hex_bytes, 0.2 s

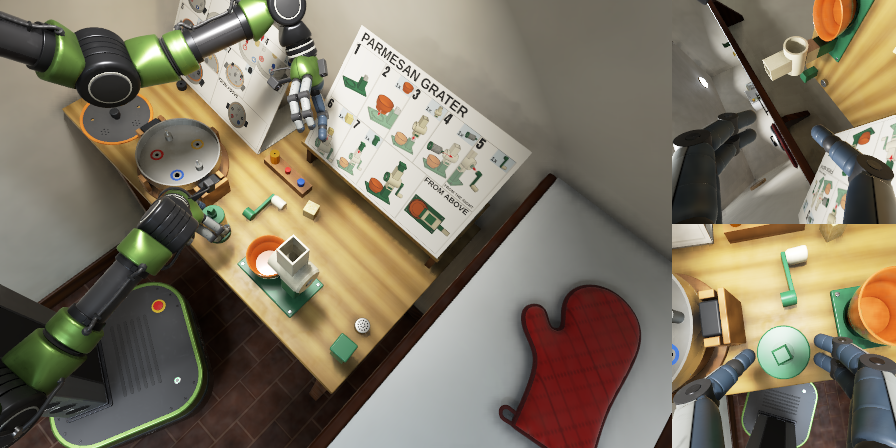R -194 878 425, 32 91 28, 67 -1 -74, 64, tips 0 -41 146, 12 41 147, -12 40 147. L 24 676 534, 16 30 -94, 46 82 34, 60, tips 0 39 146, 12 -38 146, -12 -38 147. Camera 961, 9 90 43, 100 -10 0

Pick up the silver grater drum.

7F180281380080080083D8007F97F380080280080080280080080080080080080084E800800800800800800800800800
